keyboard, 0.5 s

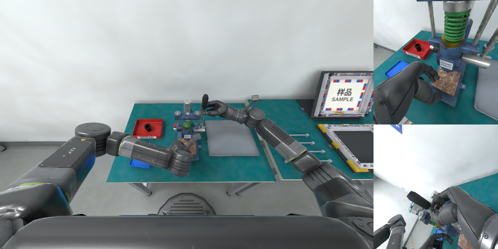R 78 410 391, -94 -2 -34, -35 7 94, 6, tips 15 36 124, 24 57 125, 6 57 125, -11 43 56, -22 42 51. L -6 584 289, 40 88 27, 70 -11 -70, 32, tips 15 -23 124, 24 -70 125, 7 -70 125, -10 -40 66, -21 -39 59. Base. Head 0 52. Camera 1444, 0 79 61, 100 0 0

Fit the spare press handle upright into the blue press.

R> f16 s6 i2 x6
